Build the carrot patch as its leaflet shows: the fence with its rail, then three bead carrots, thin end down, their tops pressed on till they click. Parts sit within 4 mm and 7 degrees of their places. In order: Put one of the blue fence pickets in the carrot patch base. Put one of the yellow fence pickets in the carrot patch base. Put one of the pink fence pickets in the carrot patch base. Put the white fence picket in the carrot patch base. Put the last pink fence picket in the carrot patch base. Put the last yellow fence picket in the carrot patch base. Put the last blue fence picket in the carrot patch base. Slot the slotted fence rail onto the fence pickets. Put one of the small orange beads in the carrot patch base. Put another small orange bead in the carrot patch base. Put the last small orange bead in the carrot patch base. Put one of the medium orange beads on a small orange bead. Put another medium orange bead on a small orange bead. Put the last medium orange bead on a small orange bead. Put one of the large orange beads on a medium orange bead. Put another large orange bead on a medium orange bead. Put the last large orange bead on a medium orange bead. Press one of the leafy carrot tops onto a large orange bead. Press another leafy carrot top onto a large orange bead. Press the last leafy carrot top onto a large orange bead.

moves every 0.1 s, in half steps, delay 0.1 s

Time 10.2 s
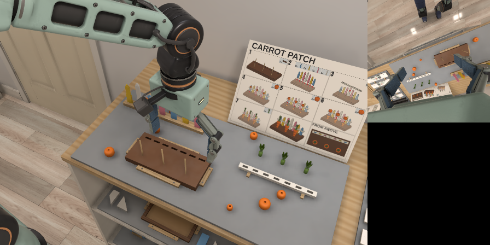C547 R497642366501600501417500556138e428537324

hold
B505500505
B519501516
B534503529
B543504537
B541504536
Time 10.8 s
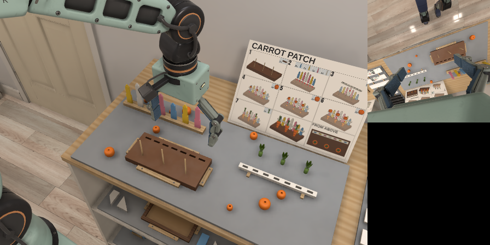C547 R498642380501600501414500551138e431537331

B531503527
B514502512
hold
hold
hold
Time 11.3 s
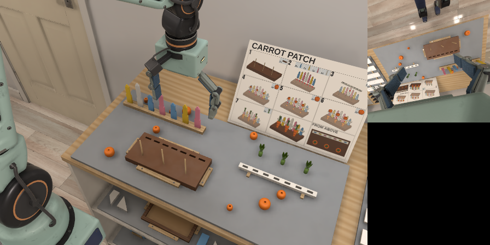C547 R497642395500600500411500546138e435537345

hold
hold
hold
R492508519500490500460
R483518541500480500460
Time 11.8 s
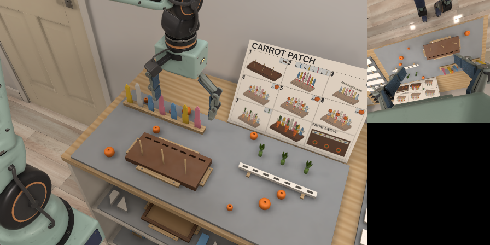C547 R497642395500600501411500545138e435537344

R477526560500472500460
R472530570500466500460
R472532574500464500460
R470534573500464500460
R469534575502464500460
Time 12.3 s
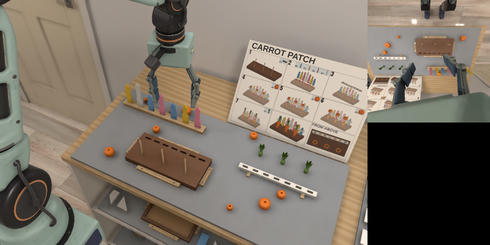C547 R490650412500600500401500517082e437540353

R470532573502464500460
R470532573502464500463
R470532573502464500500
R472532574500464500500
R472532574500464500500
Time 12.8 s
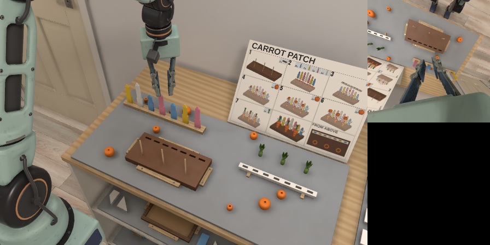C547 R481659432500600500401500483023e440546367

R470534573502464500500
R470532571502464500500
R470532571502464498500
R472534574502466498500
R473532568502466500500
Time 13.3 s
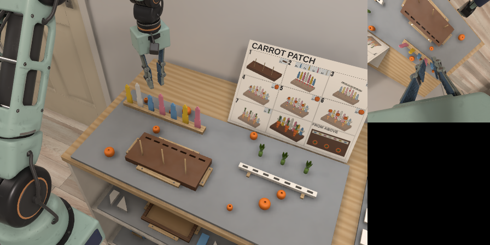C547 R473668452500600500413500451023e442555381

R474532562502464500500
R478534555502464500500
R481538549502464500500
R482552545502466500500
R484566544502466500500
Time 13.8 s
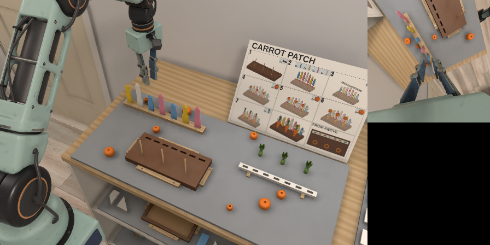C547 R467676467500600499432500426023e444567393

R488570528500468500500
R496566509502472500500
R500544500502484500500
R502524498
R500512502
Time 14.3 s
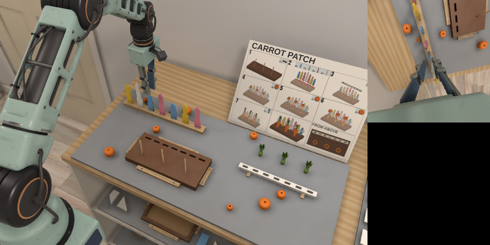C547 R464693473500600499454499411023e447578400

hold
hold
hold
hold
R497522495
R495544493
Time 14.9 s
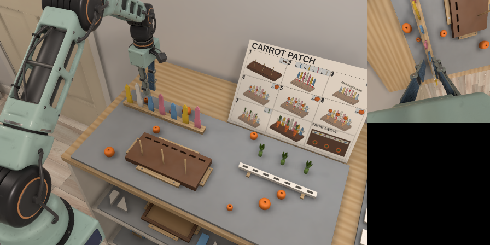C547 R464695473500600500454500411023e447579401

R495550495500498500500
R498542498
R500524500
R500510500
hold
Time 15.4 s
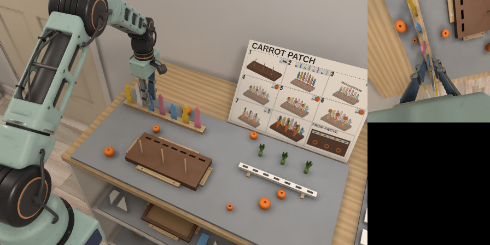C547 R464705472500600499454499411023e448584403

R500500500
hold
R500500500500500500477
hold
hold
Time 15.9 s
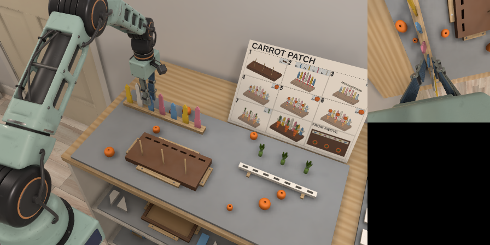C547 R464705472500600500454499411017e448584403

hold
hold
hold
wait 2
R500480500e491486494
R501462494
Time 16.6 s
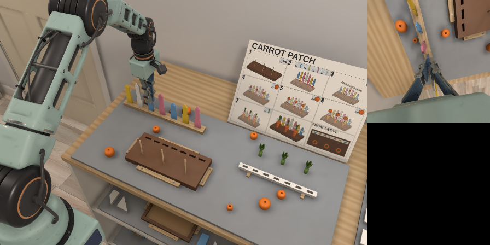C547 R464705472500600500454500411005e448584403

R500458471
R500468445
R499474420500500500500
R498476405
R500482400
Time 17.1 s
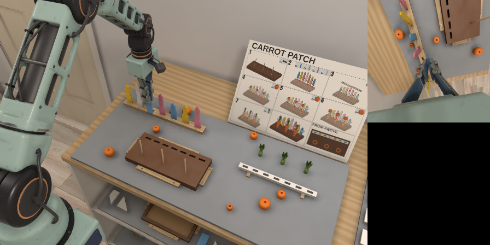C547 R464697464500600500454500411005e446571395

R501488402
R501498420
R500508443
R499518469
R500520490
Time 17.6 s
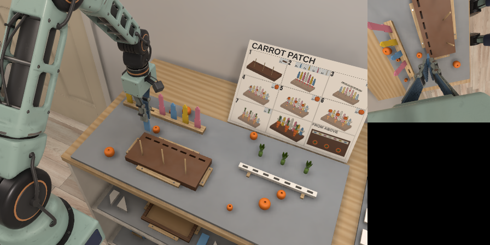C547 R464694439500600501454501411005e447558383

R500514500
hold
hold
hold
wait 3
R499504496
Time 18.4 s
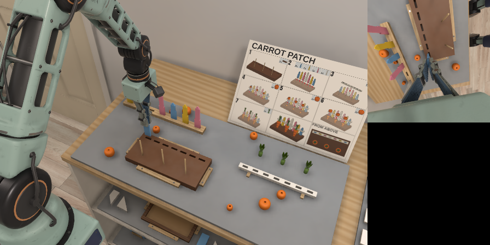C547 R464697437500600500454500411005e447559384

R499508494500502500500
R501510496
R500510498
R500512500
R500514500
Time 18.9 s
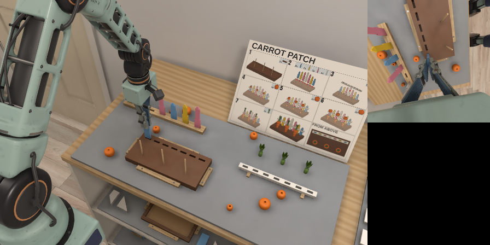C547 R464699436500600500453500412005e448560385

R500518500
R500520500
R500518500
R500512500
R500506500
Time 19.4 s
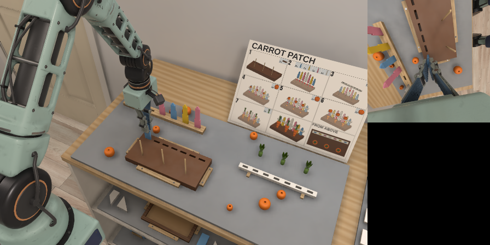C547 R464704436500600500453500411005e449563387

hold
hold
R500504500500500500516
hold
hold
hold
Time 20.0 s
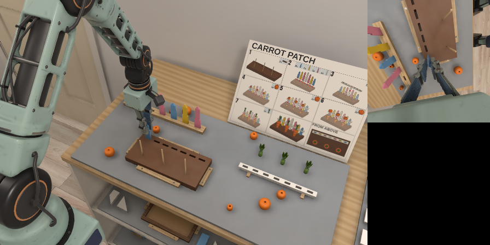C547 R464705436500600500453500411020e449563387

hold
hold
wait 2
R500476500
R500448502
R496420509
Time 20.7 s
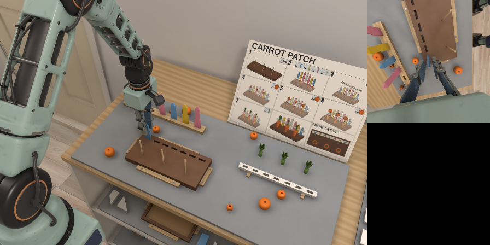C547 R464703436500600500453500411022e449562386

R492410519e471462465
R482430545
R470462569
R462486590
R458498597
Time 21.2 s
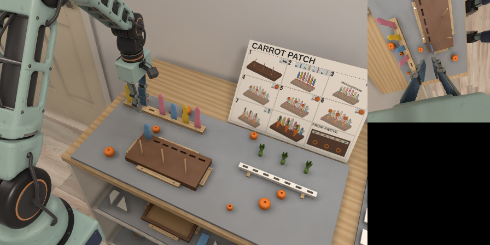C547 R460684445500600500453500412022e442556382

R458502599
R457502601
R457502601
R461508596
R470526573
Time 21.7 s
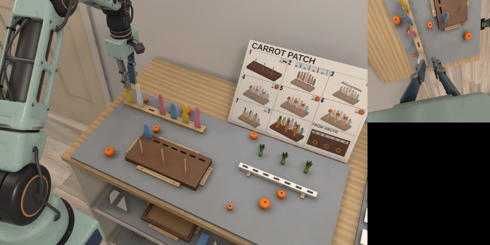C547 R448684472500600499454499411022e438570397

R482542545
R491538521
R499524506
R500510500
R500506500
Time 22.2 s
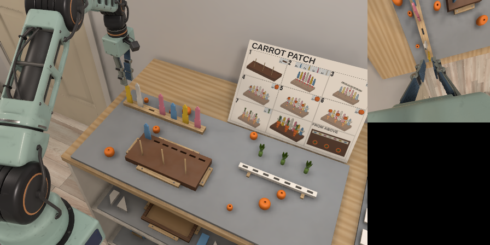C547 R443692483500600499454499411022e436583405

hold
hold
hold
R498522500
R494544499
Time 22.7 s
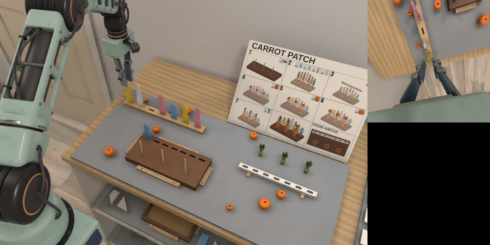C547 R443693483500600500454500411022e436583405

R494550499
R498540500
R500522500
R500508500
R500502500
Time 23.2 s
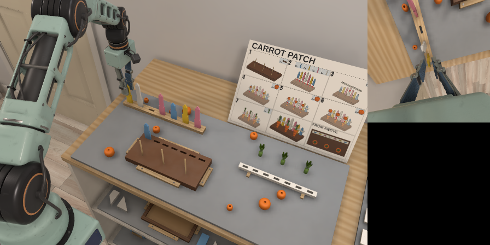C547 R442703483500600500454500411022e436588408

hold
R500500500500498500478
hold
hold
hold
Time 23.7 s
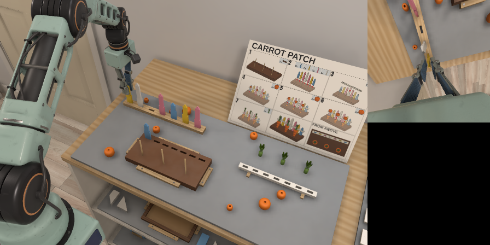C547 R442703483500600500454500411015e436588408

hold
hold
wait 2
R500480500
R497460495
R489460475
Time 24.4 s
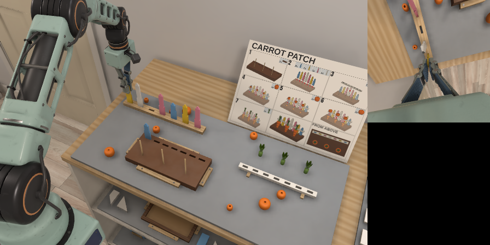C547 R442701483500600500454500411005e436587408

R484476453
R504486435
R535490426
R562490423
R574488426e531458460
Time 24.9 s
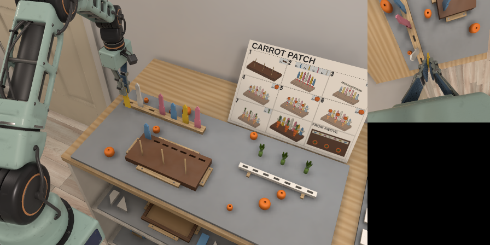C547 R444695470500600501454501411006e437573399

R579488427
R581488430
R581488428
R574488426
R553492426
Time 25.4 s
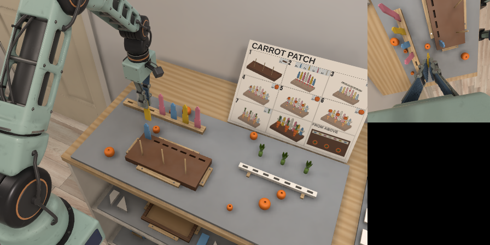C547 R465692450500600500454500411005e447563388

R532496429
R505508440
R488520454
R487524475
R495522493
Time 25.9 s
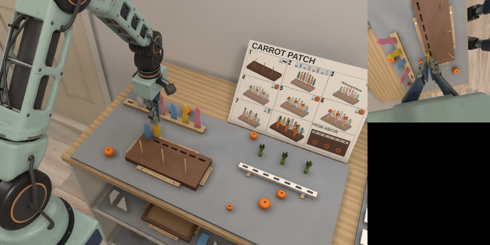C547 R473692434500600500454500411005e451557379

R500514500
hold
hold
hold
hold
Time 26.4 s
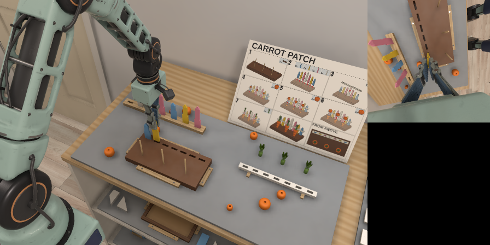C547 R472696432500600500454500411005e451558380

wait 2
R500504500500502500500
R500508500
R500512500
R500516500
R500518500
R500520500
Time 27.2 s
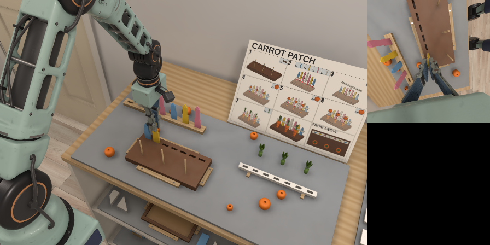C547 R472698432500600500453500412005e452559382

R500518500
R500512500
R500506500
hold
hold
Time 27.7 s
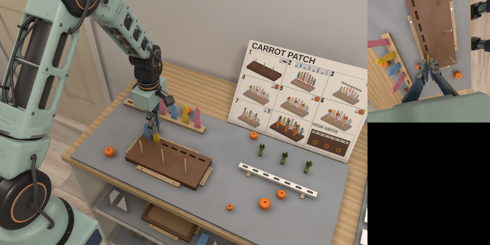C547 R472701432500600500453500412005e452561383

R500506500500500500516
hold
hold
hold
hold
hold
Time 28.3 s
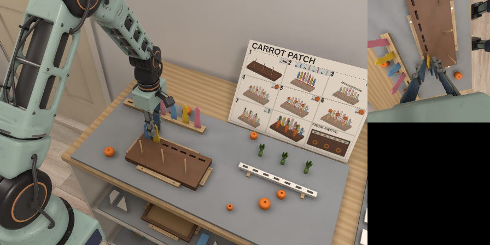C547 R472702432500600500453500412022e453561384

hold
hold
R500478500
R500456500
R500442500
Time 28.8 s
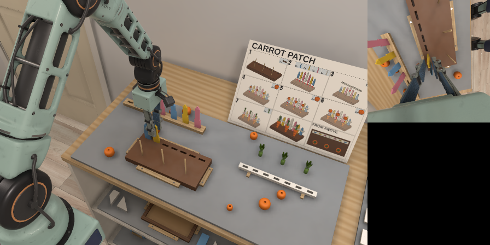C547 R472702432500600500453500412022e452560383

R501442504
R502454527
R504470554
R509482580e496528538
R512488595
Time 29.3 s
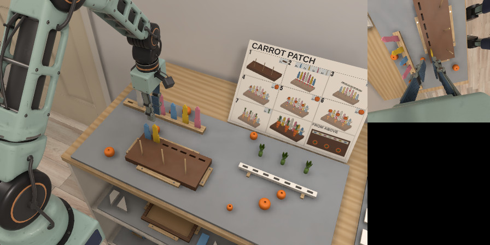C547 R472687438500600500453500411022e450556379

R511494601
R512498597
R510506578
R506514557
R504518529
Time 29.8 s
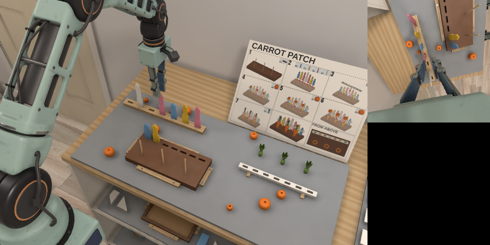C547 R475686463500600499454499411022e451570393

R502518509
R500512500
hold
hold
R502500500
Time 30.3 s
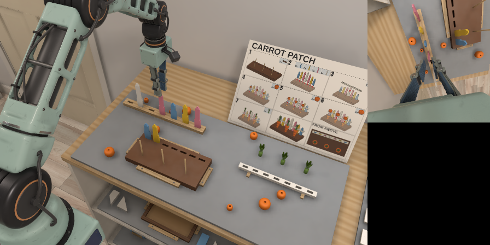C547 R475689466500600500454500411022e451574395

hold
hold
R498522500
R496544499
R498550500
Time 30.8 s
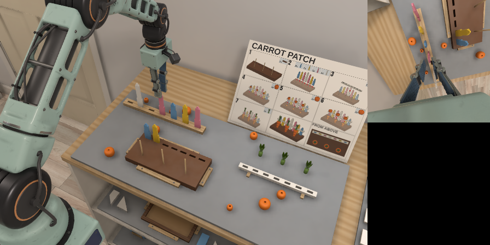C547 R475692466500600500454500411022e452574396

R500540500
R500524500
hold
hold
R500500500500500500478
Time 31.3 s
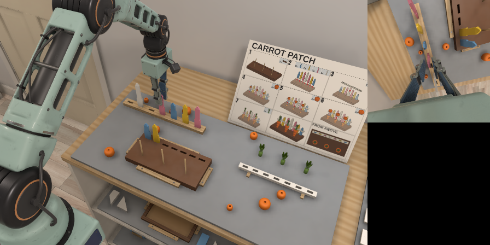C547 R475700466500600500454500411022e453579399

hold
hold
hold
hold
hold
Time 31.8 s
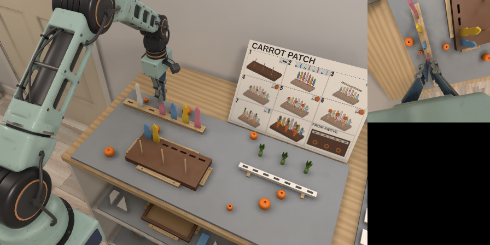C547 R475700466500600500454500411005e453579399

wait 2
R500478500
R499460496
R493462478
R489476457
R500482434
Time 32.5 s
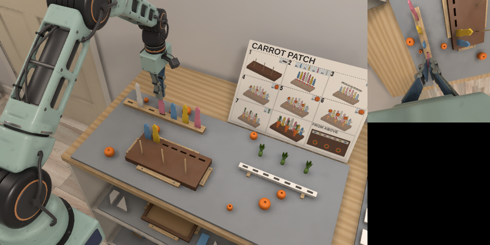C547 R474694466500600500454500411005e452574396

R516482418
R526482408
R529482406
R524484409
R514488417
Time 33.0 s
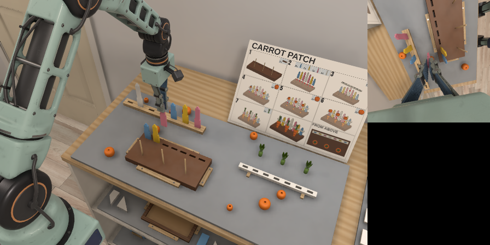C547 R478689445500600501453501412005e453560382

R501504439
R490520461
R492526482
R497522495
R500514500
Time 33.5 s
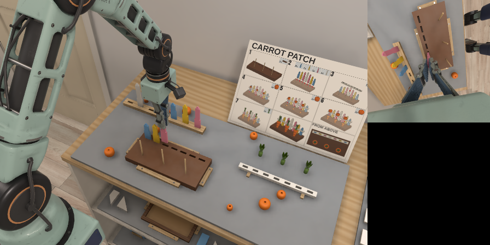C547 R479691428500600500453500412005e454555376

hold
hold
hold
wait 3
R500504500500498500500
R500508500
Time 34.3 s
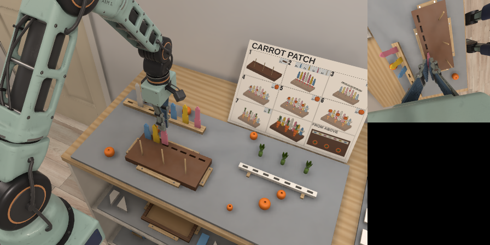C547 R479693428500600500454500411005e454556376

R502512500
R502516500
R500518500
R498520500
R500518500
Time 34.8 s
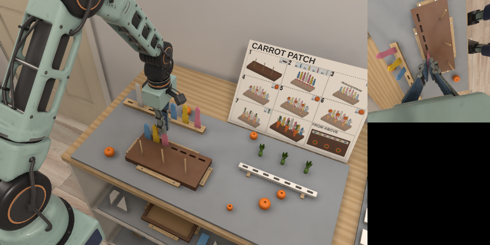C547 R479697428500600500454500411005e455558378

R500512500
R500506500
hold
hold
R500504500500500500516
hold
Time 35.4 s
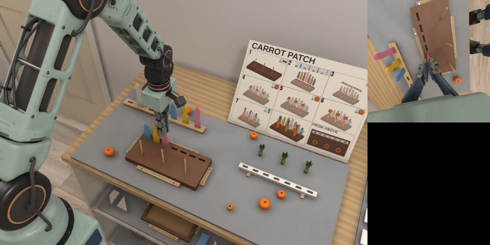C547 R479698428500600500454500411005e456559379

R500504500
hold
hold
hold
hold
